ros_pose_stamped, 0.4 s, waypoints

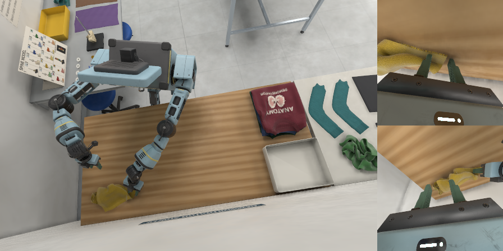R 648 -205 193, 30 -1 -96, -2 100 -2, 44. L 763 -13 18, 55 -19 -81, 21 97 -9, 40. Base. Camera 683 442 1270, -31 -13 -94, -15 99 -9
right_pose: {position: {x: 0.6479, y: -0.2047, z: 0.1926}, orientation: {x: -0.012, y: 0.989, z: -0.006, w: 0.150}}
right_gripper: {position: 0.0435}
left_pose: {position: {x: 0.7633, y: -0.0128, z: 0.0176}, orientation: {x: 0.086, y: 0.948, z: -0.074, w: 0.298}}
left_gripper: {position: 0.0403}
base: {forward: 0.0000, left: 0.0000, turn_left: 0.000}

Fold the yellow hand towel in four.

right_pose: {position: {x: 0.6486, y: -0.2049, z: 0.1921}, orientation: {x: -0.012, y: 0.989, z: -0.006, w: 0.149}}
left_pose: {position: {x: 0.7633, y: -0.0147, z: 0.0156}, orientation: {x: 0.084, y: 0.947, z: -0.077, w: 0.299}}
left_gripper: {position: 0.0003}
base: {forward: 0.0001, left: 0.0001, turn_left: 0.000}
